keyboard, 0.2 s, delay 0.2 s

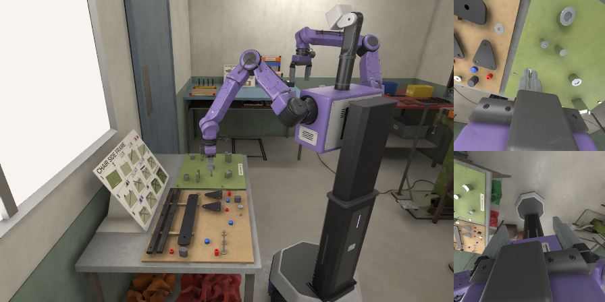R 388 238 1456, 0 100 0, 88 0 47, 94. L -76 602 1132, 0 100 -1, -18 1 98, 5. Base. Camera 702, 0 41 91, 100 -1 0

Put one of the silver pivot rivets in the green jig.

L> a7 r1 w39 x5
